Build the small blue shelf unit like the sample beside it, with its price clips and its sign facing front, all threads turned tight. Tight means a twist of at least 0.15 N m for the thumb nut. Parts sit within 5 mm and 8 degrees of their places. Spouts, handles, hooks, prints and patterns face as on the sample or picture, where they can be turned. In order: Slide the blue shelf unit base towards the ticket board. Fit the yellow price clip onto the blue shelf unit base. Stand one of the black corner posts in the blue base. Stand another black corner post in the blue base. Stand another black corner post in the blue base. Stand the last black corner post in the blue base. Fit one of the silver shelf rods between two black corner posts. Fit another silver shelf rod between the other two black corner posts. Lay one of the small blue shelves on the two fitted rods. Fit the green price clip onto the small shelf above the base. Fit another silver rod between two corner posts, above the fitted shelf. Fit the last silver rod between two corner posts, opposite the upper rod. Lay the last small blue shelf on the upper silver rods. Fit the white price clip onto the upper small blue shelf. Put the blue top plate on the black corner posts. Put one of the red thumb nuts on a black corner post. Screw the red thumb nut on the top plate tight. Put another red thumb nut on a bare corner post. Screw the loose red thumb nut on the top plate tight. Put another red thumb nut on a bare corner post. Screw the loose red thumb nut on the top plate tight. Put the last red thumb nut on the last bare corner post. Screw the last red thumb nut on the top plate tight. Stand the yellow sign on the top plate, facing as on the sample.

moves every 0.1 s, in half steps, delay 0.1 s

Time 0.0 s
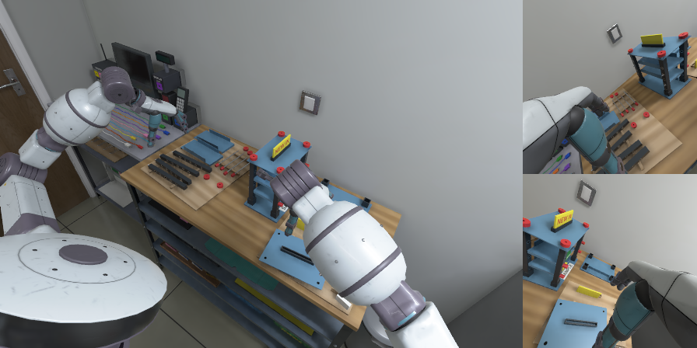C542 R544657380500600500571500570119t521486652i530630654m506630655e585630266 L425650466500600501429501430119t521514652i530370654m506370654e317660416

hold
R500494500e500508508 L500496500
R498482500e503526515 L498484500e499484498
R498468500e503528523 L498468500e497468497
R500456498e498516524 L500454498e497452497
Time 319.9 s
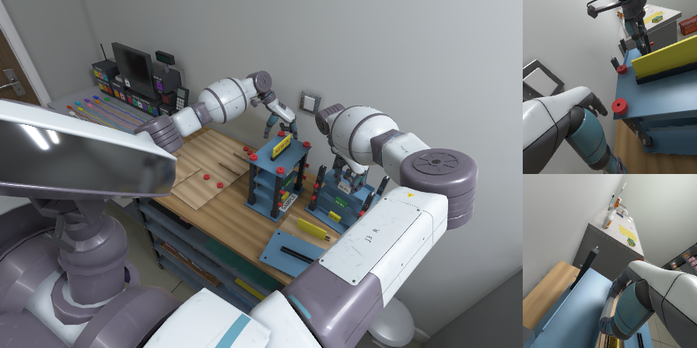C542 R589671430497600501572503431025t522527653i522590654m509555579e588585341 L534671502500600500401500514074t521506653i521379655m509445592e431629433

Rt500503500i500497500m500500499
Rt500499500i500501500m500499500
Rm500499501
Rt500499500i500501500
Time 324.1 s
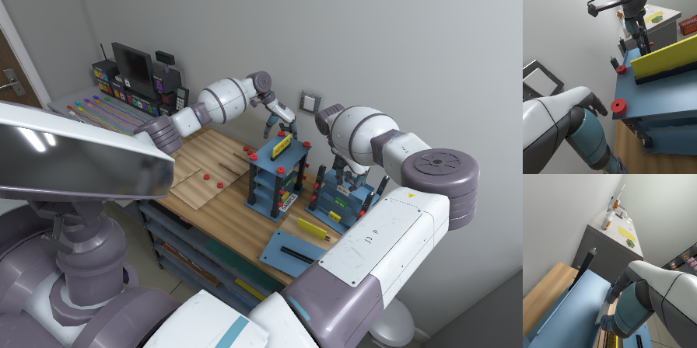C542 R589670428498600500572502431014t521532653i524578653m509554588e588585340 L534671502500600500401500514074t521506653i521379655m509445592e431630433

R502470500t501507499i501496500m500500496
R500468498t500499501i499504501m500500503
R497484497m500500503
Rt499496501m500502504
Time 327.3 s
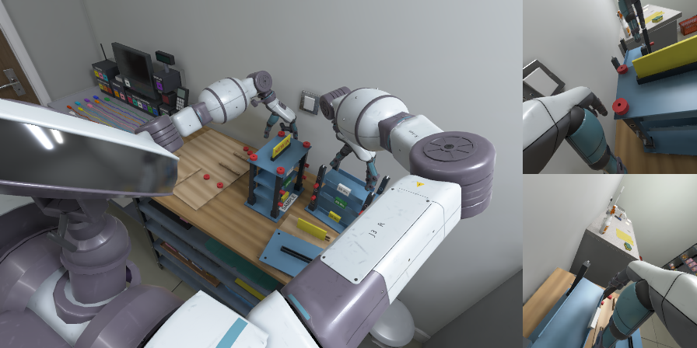C542 R589656429497600501572503431119t521486652i533625655m509630654e587574338 L534671503500600500401500514074t521506653i521379655m509445592e431629433

R469502458500468500500t500514501i500494499m500489500
R464502452500464500500t500511501i501494499m500489500e523474454
R462504452500464500500i501493499m500489500
R462504454500464500500i500492500m500489500
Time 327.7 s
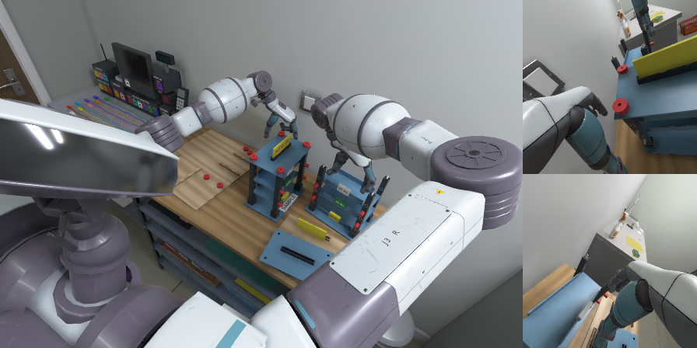C542 R583657421497600500586503448099t521500654i533618655m509620654e592571330 L534671502500600500401500514074t521506653i521379655m509445592e431629433

R462504454500462500500t500500498i500490500m500489500
R462504454500462500500t500504499i500489500m500489500
R462504452500462500500t500507500i500489500m500489501e521490454
R462504452500462502500t500510500i500489500m500489500e519488453
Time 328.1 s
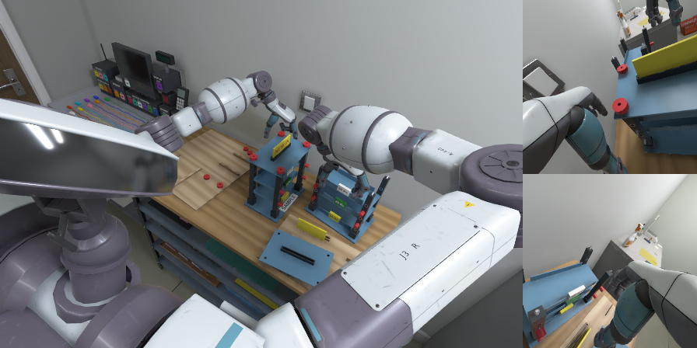C542 R575658411498600500597502474082t521504654i534607655m509606654e597568320 L534671503500600500401500514074t521506653i521379655m509445592e431630433

R462506454500462502500t500511500i500489500m500489500e517490457
R463510456500464500500t500510500i500489500m500489500
R467516459500464500500t500510500i500489500m500489500
R468522463500462502500t500510500i500489500m500490500
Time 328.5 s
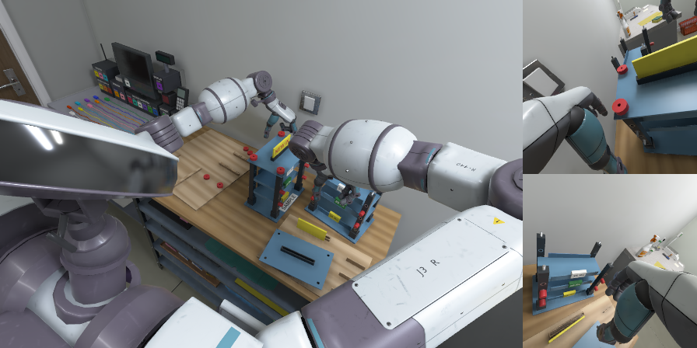C542 R567659401498600500600502502056t521516654i534593655m509592655e601566310 L534671502500600500401500514074t521506653i521379655m509445592e431629433

R471528468500462502500t500510500i500494500m500495500
R474536473500462500500t500511500i500496500m500496500e515510471
R475544477500464500500t500500499m500499500e513518479
R476548482502464500500t501507498i499494498m500494498e516524477
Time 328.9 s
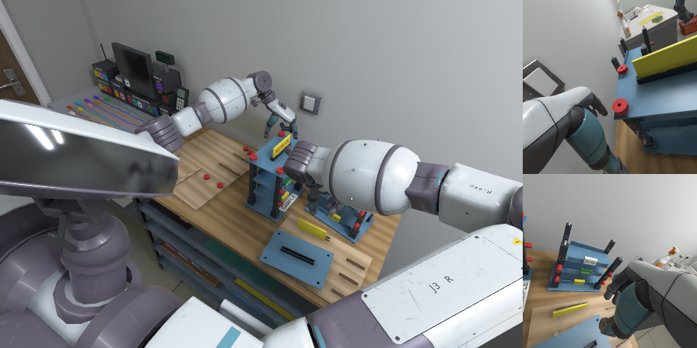C542 R561665394499600499595502530036t521527654i534583655m509583655e604568304 L534671502500600500401500514074t521506653i521379655m509445592e431630433

R477552484502462500500t500501500i500499500m500499500e516524477
R479556483500462500500t500504500e515526479
R479554483500462502500t499502501e519540474
R479552485501462502500t500507499i500497499m500498499e522562468
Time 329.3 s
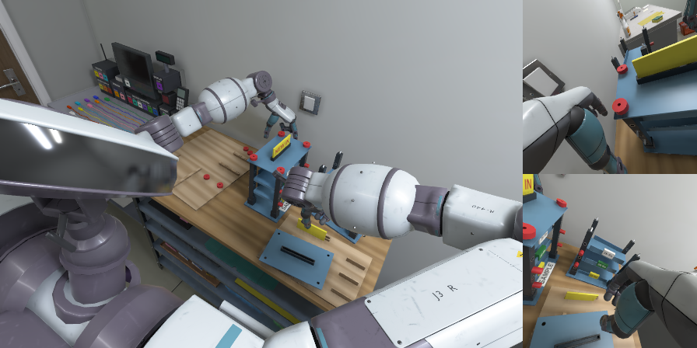C542 R555676390500600499583501556029t522531653i533581655m509581654e607574300 L534671502500600500401500514074t521506653i521379655m509445592e431629433

R479556483502462500500t501517496i499492498m500492497e522564468
R479554483502462500500t500501500i500501500m500501500e521564464
R479554485502462500500e520566461
R479562485502464500500
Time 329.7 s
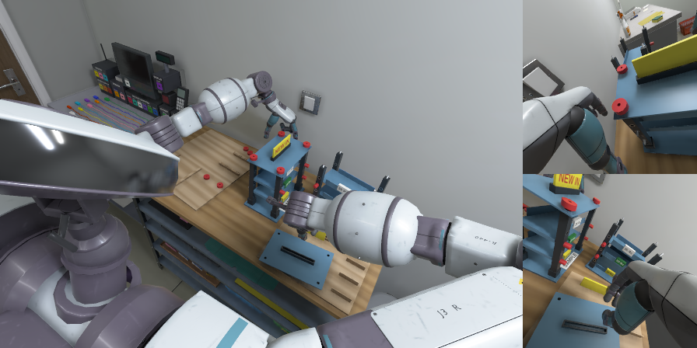C542 R551687386500600499564501577014t522542651i533576653m509576653e612586294 L534671503500600500401500514074t521506653i521379655m509445592e431630433

R484564488502472500500
R490560491501480502500e507560479
R497538495500490502500e507550479
R500516498
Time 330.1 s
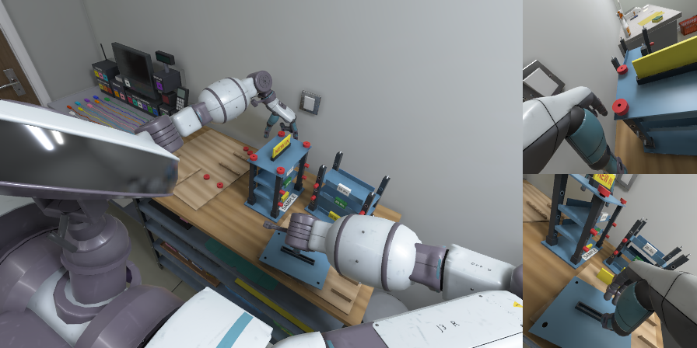C542 R547700384500600499546500589027t521535653i534582655m509582654e614598289 L534671503500600500401500514074t521506653i521379655m509445592e431629433

hold
hold
hold
hold
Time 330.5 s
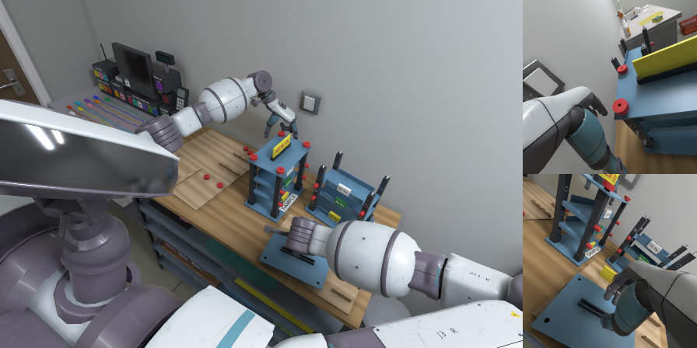C542 R547702383500600499545501589027t521535653i534582655m509582654e614601288 L534671503500600500401500514074t521506653i521379655m509445592e431630433

hold
R500516500
R500532500502500500500
R500538500
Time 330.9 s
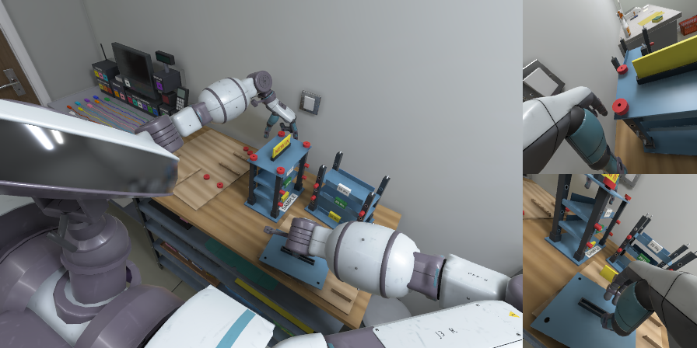C542 R547704383500600499545501589027t521535653i534582655m509582654e614601288 L534671502500600500401500514074t521506653i521379655m509445592e431630433

R502530500
R502526500e498510508
R500524500
R498514500
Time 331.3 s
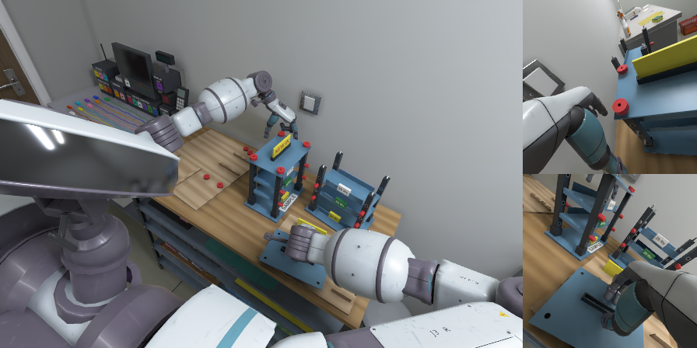C542 R547711383500600500545500589027t521535653i534582655m509582654e614606289 L534671503500600500401500514074t521506653i521379655m509445592e431630433

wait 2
Rt500501500i500498500m500499500
Rt500504500i500495500m500495500
hold
Rt500504500i500495500m500495500
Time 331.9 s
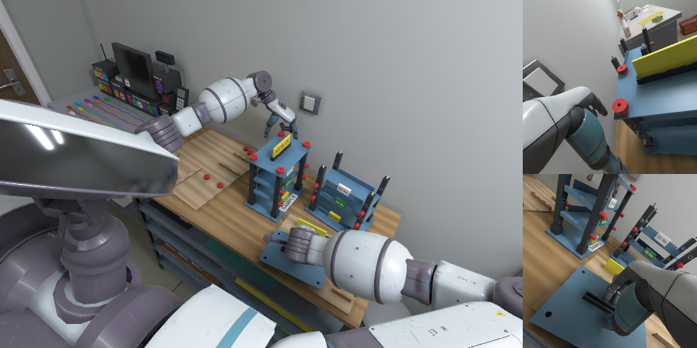C542 R547712383500600500545500589024t521536653i534580655m509581654e614607290 L534671502500600500401500514074t521506653i521379655m509445592e431630433

Rt500504500i500495500m500495500
Ri500495500m500495500
Rt500503500i500495500m500495500
Rt500499500i500499500m500499500
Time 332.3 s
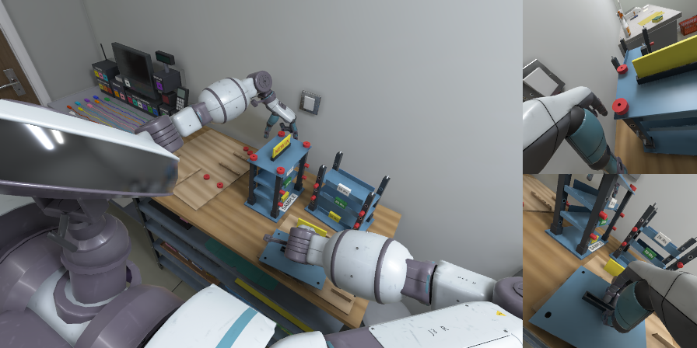C542 R547712383500600500545500589014t522540653i534574655m509574655e614607290 L534671503500600500401500514074t521506653i521379655m509445592e431630433

Rt501508497i499496498m500497498
Rt502517495i498493497m499494497
R500498500t502524492i498489496m499490495
R500490502t502522493
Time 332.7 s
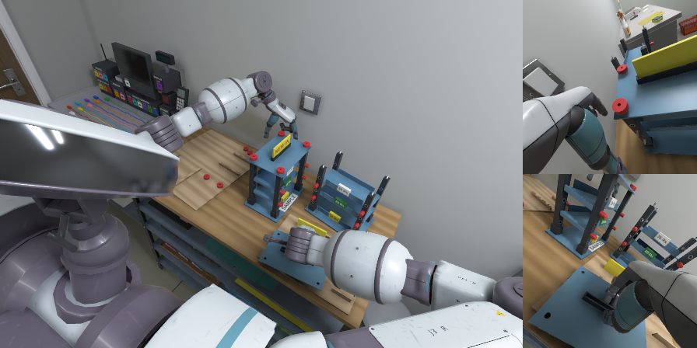C542 R547712383500600500545500589010t522542652i533572654m509573654e614607290 L534671503500600500401500514074t521506653i521379655m509445592e431630433

R500482502
R500474500i498488496m499490496
R500468500
R500460500e499474494
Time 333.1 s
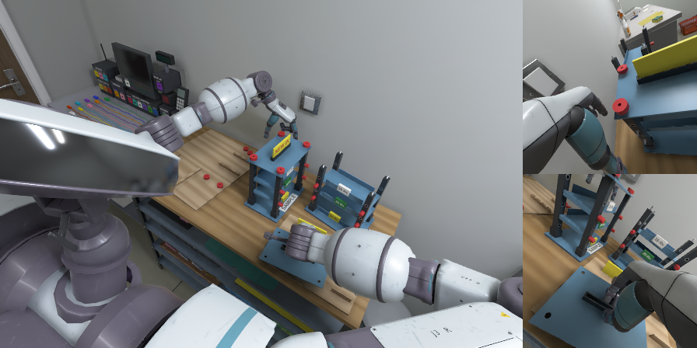C542 R547708384500600500545500589009t521543653i533572655m509573654e614605289 L534671503500600500401500514074t521506653i521379655m509445592e431630433

R500458500
R500472500
hold
hold
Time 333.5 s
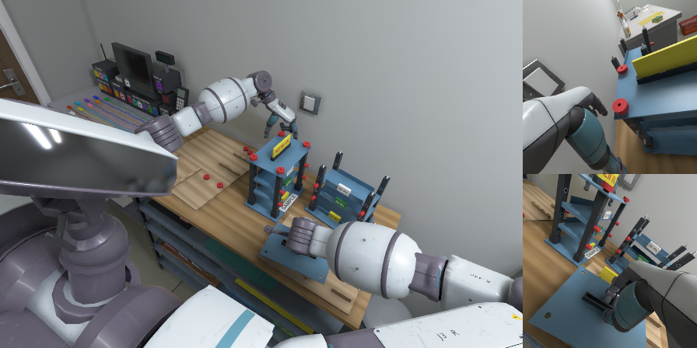C542 R547702384500600500545500589009t521543653i533572655m508572654e614601287 L534671502500600500401500514074t521506653i521379655m509445592e431629433

hold
hold
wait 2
R508468508
R516438518500502500500e498462493
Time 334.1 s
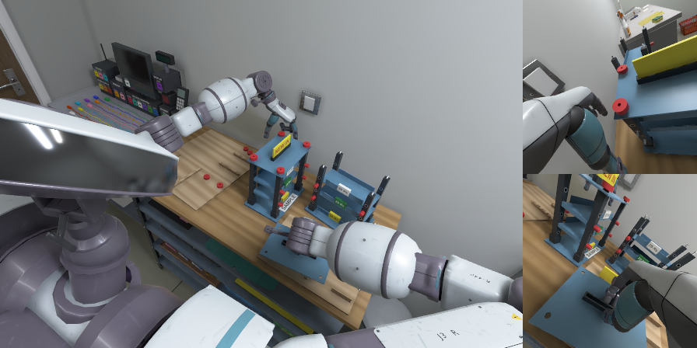C542 R547702384500600500545500589009t521543653i533572655m508572654e615601287 L534671503500600500401500514074t521506653i521379655m509445592e431629433

R523414526500504498500e498448489
R526408529500504500500e494448490
R529404534500504500500e497448485
R533404535500506500500e494450490
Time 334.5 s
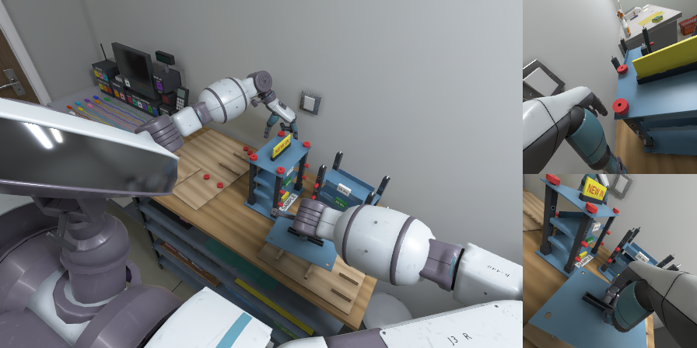C542 R552686388500600500547500588009t521542653i533572655m508572654e614592285 L534671503500600500401500514074t521506653i521379655m509445592e431629433

R534404537500506500500e494452492
R536406539500506500500e493456494
R537408542500506498500e492458500
R541410545500506498500e491460504
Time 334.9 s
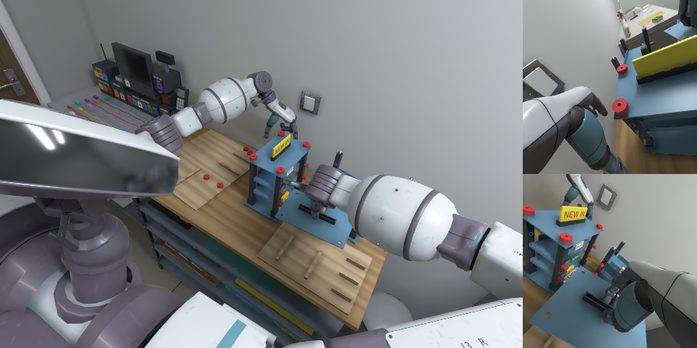C542 R559666396499600500551500586009t521543653i533572655m508572654e613582283 L534671502500600500401500514074t521506653i521379655m509445592e431630433

R542416547500508500500e489464512
R547420552500508500500e488464516
R552424556500508498500e487464520
R555432561502510499500e488472526
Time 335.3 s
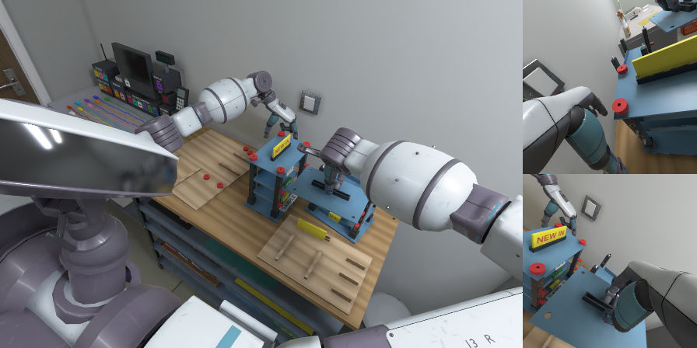C542 R568648407500600500555500584009t521542653i533572655m508572654e611574284 L534671503500600500401500514074t521506653i521379655m509445592e431629433

R559442563502510499500e488482532
R562452568500510498500e486484540
R565470573502512499500e485486546
R565502573502512500500e488504551
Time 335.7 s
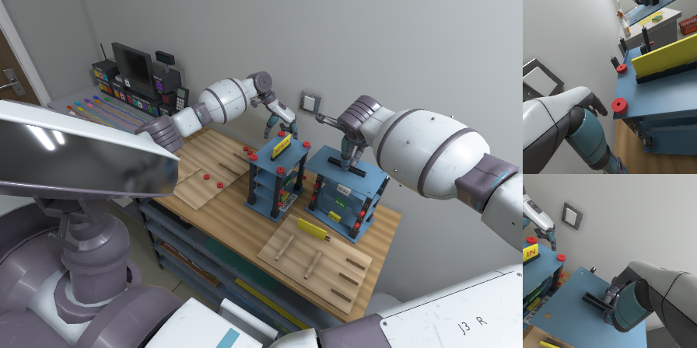C542 R581636420500600500561500579009t521543653i533572655m508572654e608569291 L534671503500600500401500514074t521506653i521379655m509445592e431630433

R563540564500510498500e491522555
R554558556500508498500e492526550
R538570540502506499500e497532536
R522562522502504499500e501530523
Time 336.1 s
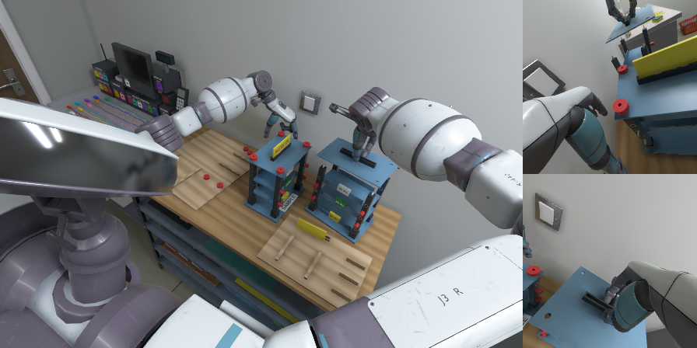C542 R594641435500600500567500575009t521543653i533572655m508572654e606572303 L534671503500600500401500514074t521506653i521379655m509445592e431629433

R508536508e500514510
Re500502502
hold
hold
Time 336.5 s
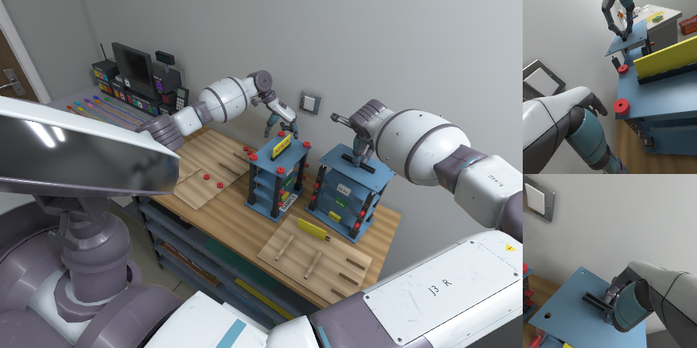C542 R597649438500600501568499573009t521543653i533572655m508572654e606575306 L534670503500600500401500514074t521506653i521379655m509445592e431629433

hold
hold
hold
hold
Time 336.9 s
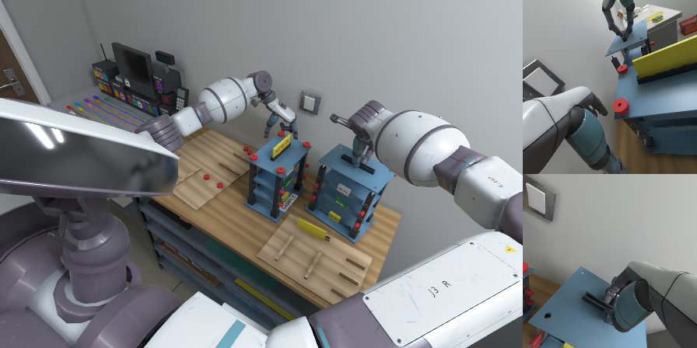C542 R597650438501600501568499573009t521543653i533572655m508572654e606576306 L534671503500600500401500514074t521506653i521379655m509445592e431629433

hold
hold
R500506498500502500500
R500516498
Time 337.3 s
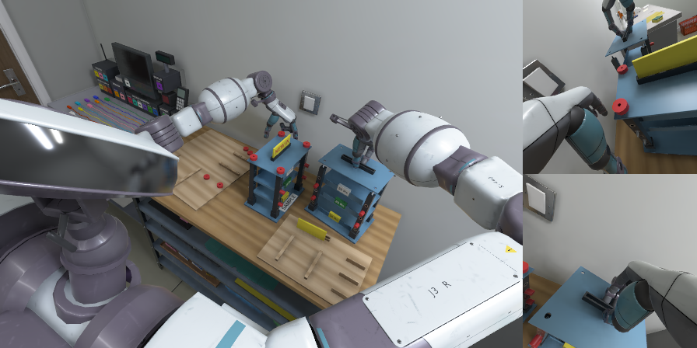C542 R597650438501600501568499573009t521543653i533572655m508572654e606576306 L534671503500600500401500514074t521506653i521379655m509445592e431629433

R500520498500502502500
R500518498t501521493m500490495
R500518500
R498518500
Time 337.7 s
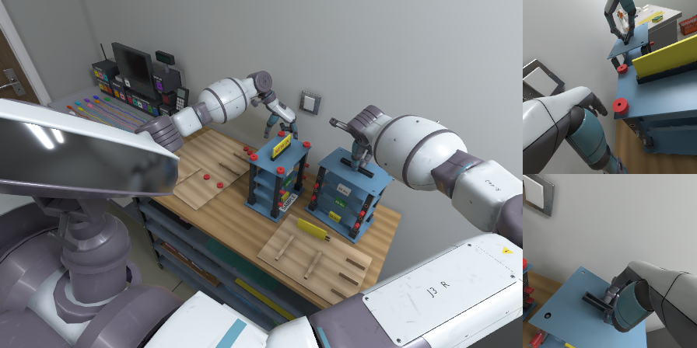C542 R597654437500600501569500572009t521543653i533572655m509572654e606578306 L534671503500600500401500514074t521506653i521379655m509445592e431629433

R498510500
hold
hold
R500500500
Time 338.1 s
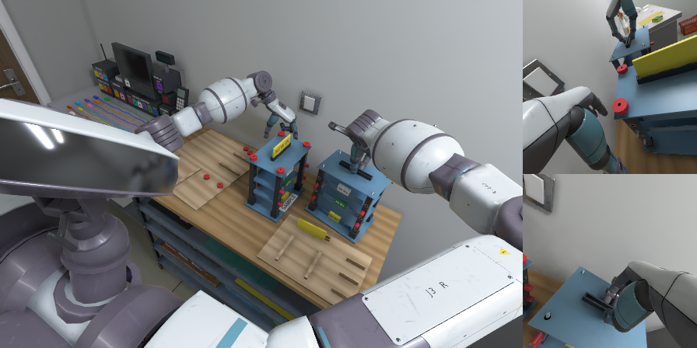C542 R597657437500600501569500572009t521542653i533572655m509572654e606579306 L534671503500600500401500514074t521506653i521379655m509445592e431629433

hold
R500500500
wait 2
R500502498t501511497i499495498m499495498
Rt500499500i500499500m500499500
Ri500501500m500501500
hold
Rt500500499i500501500m500501500
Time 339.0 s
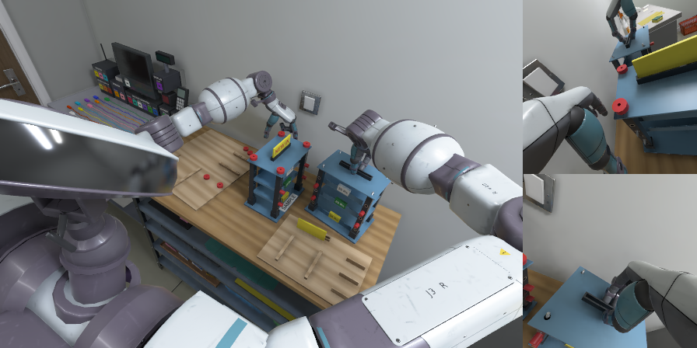C542 R597657437500600501569500573012t521540653i533573655m509573655e606579306 L534671502500600500401500514074t521506653i521379655m509445592e431629433

Rt500499500i500501500m500501500
Rt500495500i500506500m500506500
Rt500491500i500512499m500511499
Rt500490501m500509500
